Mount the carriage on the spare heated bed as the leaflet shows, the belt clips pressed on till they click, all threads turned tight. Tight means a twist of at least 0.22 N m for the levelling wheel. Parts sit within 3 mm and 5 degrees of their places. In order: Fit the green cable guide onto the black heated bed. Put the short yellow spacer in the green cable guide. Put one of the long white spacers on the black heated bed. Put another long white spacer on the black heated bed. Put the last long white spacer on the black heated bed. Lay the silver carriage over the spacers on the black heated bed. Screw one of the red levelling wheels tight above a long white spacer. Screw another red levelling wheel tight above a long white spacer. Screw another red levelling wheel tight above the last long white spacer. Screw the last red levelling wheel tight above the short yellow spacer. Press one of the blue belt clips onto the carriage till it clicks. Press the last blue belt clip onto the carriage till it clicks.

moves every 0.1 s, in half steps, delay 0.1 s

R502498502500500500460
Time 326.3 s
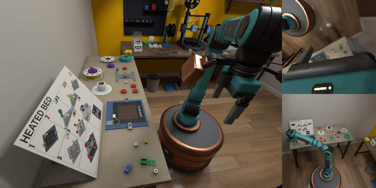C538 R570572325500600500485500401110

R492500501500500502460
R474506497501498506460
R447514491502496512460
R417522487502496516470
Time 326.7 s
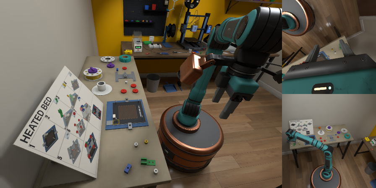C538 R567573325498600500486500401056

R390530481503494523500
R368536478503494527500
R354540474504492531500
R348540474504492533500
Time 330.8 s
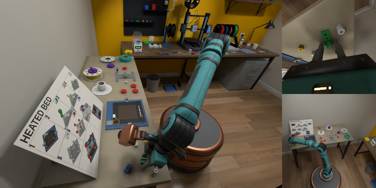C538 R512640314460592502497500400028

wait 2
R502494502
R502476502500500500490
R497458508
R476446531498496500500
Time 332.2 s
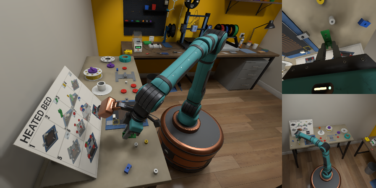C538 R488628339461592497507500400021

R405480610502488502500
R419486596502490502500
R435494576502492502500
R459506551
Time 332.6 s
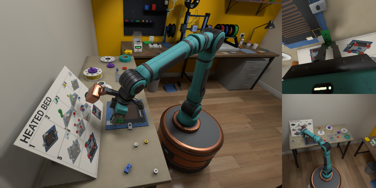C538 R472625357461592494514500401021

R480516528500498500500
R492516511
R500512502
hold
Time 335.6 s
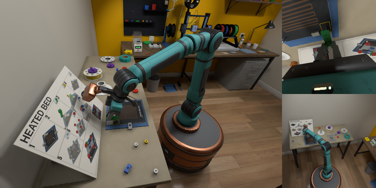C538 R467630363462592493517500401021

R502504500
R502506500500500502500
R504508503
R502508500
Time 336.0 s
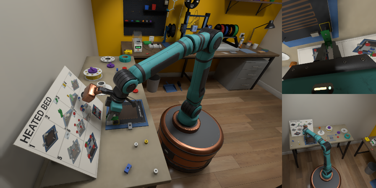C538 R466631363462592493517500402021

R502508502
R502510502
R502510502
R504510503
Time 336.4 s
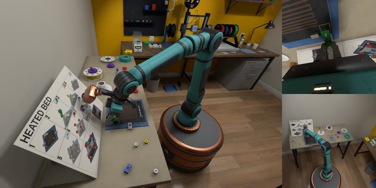C538 R466633363461592493517500402021

R504510501
R502510500
R502510502
R502510502
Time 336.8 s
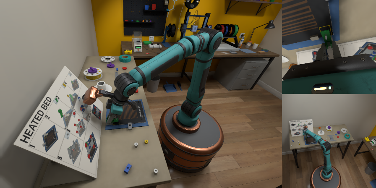C538 R466635363461592493517500402021

R502510502
R502508502
hold
hold
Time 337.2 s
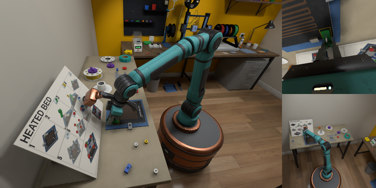C538 R466637363461592493517500402021

hold
R502496502500500500510
R502496500500500500509
hold
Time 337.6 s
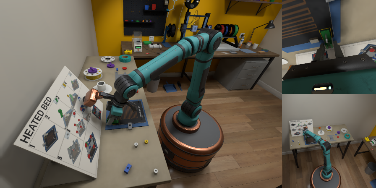C538 R466638363461592493517500401031

R504498501
R504496503
R504480503
R504458501
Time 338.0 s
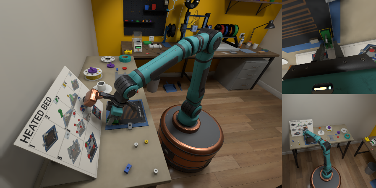C538 R467637363461592493517500401030

R513434494500496500500
R528416486500492500500
R561424468500482498500
R591442450500472498500
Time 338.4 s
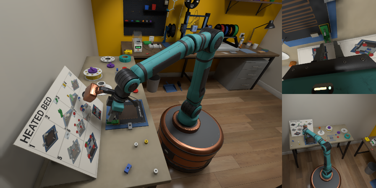C538 R469628362462592492520500402030

R620468433500462498500
R635486425500458498500
R642494422500456498500
R644498420501456496500
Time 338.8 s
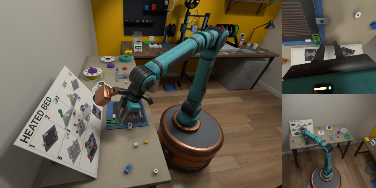C538 R485622353464592487536501407030

R637502425501460496500
R624512434501464496500
R593524450501472496500
R561540468500482498500
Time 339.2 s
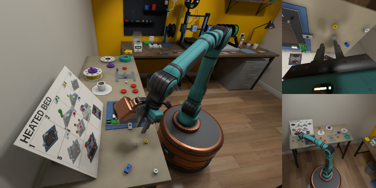C538 R507623341469593480557501418030

R530540484498490498500
R515534494
R506518501
hold
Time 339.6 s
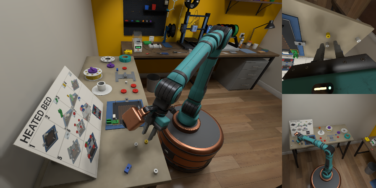C538 R515630336472593477564500423030

hold
hold
R502520502
R502542500
R502554500
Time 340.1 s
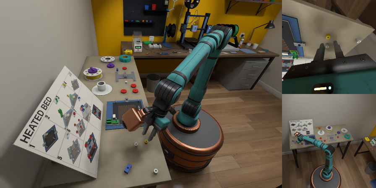C538 R515631336472593477564500423030

R500550500
R502534502
R502518502500500500479
hold
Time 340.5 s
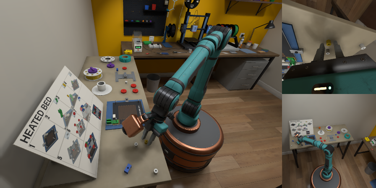C538 R515640336472593477564500423030

hold
hold
R502494502
R500474502
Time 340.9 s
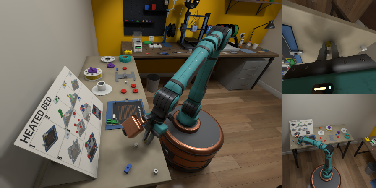C538 R515640336472593477564500423015

R493452509
R464442529500504502500
R428444555500506502500
R397456579500510500500
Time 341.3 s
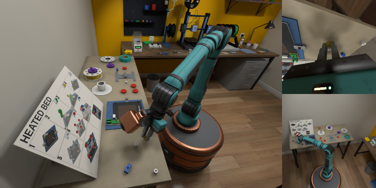C538 R513635338472593477563500423015

R377462593500510500500
R370468600500510500500
R372468598502510502500
R385474590502510502500
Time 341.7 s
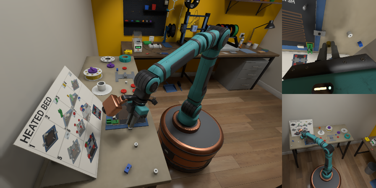C538 R492628353472593478559499419015

R405484574502508502500
R439502548
R468516528
R489518511
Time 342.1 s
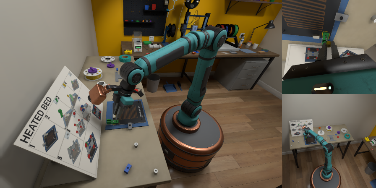C538 R476626364470593480555500417015

R497512504
hold
hold
hold
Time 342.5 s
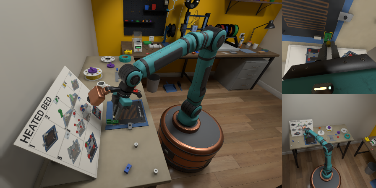C538 R475629364470593480555500417015

hold
R502500502
R502502502500502500500
R502506502
R502508500
R502510500
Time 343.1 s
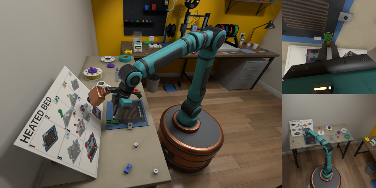C538 R475630365470593481555500416015

R502510500
R504510503
R504508503
R502508502
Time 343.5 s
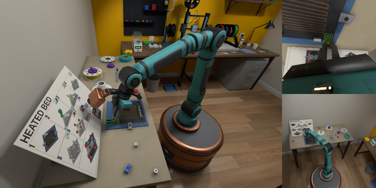C538 R475632364470593481555500416015

R502508500
R502510500
R502498500
hold
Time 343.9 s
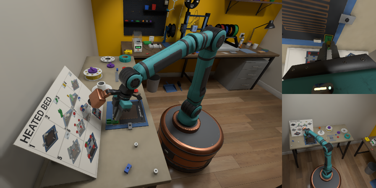C538 R475633365470593480555500416015

hold
hold
hold
hold
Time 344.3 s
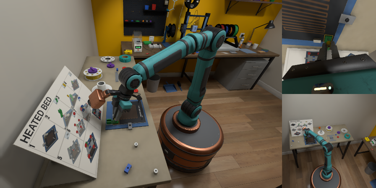C538 R475633364470593481555500416015

R502496502
hold
R502498500
hold
R504500501
hold
R503498504
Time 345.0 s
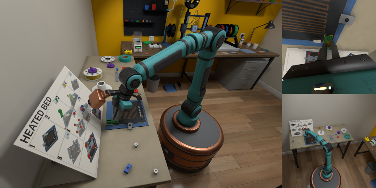C538 R475633364470593481555500416015

hold
R499496504
hold
R498498500
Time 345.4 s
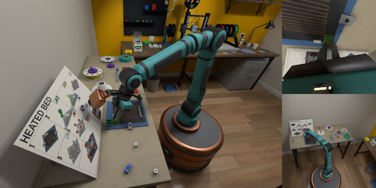C538 R476633364470593480555500416015

R500500500
R502502500
R502504500
R504508503
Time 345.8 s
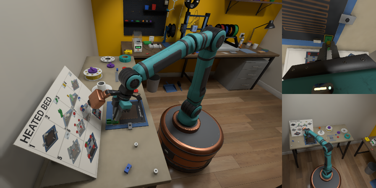C538 R475633364470593481555500416015

R504508503
R504510503
R502508500
R502510500
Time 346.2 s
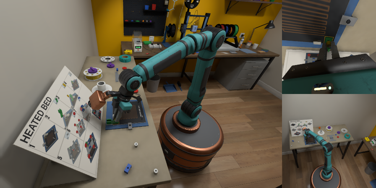C538 R475635364470593481555500416015

hold
hold
R502498502
R502498502
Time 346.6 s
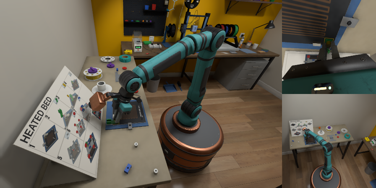C538 R475637364470593481555500416015

hold
hold
R502496500498500500510
R502496500498500500509
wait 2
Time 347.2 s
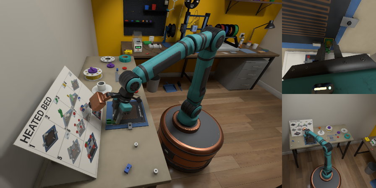C538 R475637364470593480555500416025

R502492502
R504472503
R511452495500498500506
R540444471500496500500
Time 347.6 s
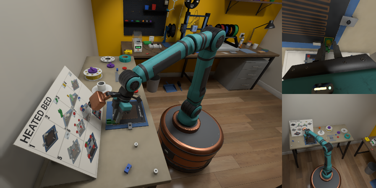C538 R475635364470593480555500416027

R568450441500494500500
R591466405500492500500
R596480382500490500500
R594490373500488500500
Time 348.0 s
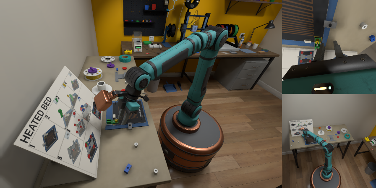C538 R486628354471593479557500418030

R587494380500488500500
R573500403498490500500
R556506429
R536512458498496498500
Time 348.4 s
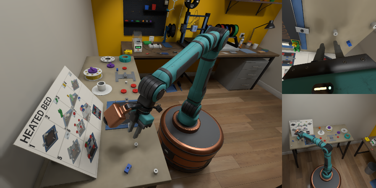C538 R500627336472593478562500422030

R519516480
hold
hold
hold
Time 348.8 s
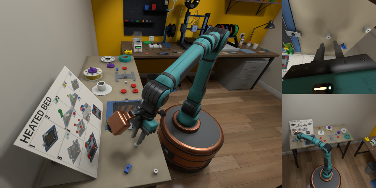C538 R503630332473593477563500423030

hold
R502520500500500502500
R504542499
R504556499
R504550501
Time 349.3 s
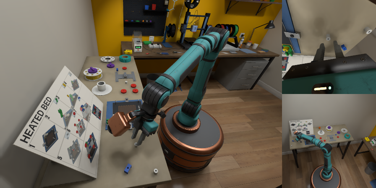C538 R503631332472593477563500423030

R502534502
R502516502500500500479
hold
hold
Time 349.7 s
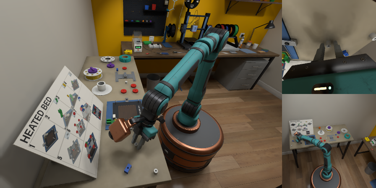C538 R503640331472593477563500423028

hold
R502494502
R502478502
R503460508
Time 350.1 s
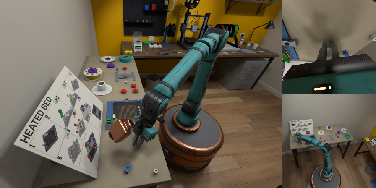C538 R503640331472593477563500423015

R509446536
R515442571
R522448608
R527456631500502500500
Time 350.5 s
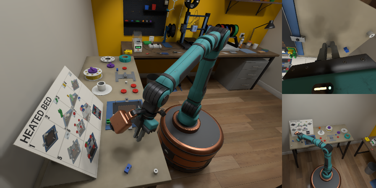C538 R504632338472593477563500423015

R530464639
R528468635
R525478618502502500500
R520490595
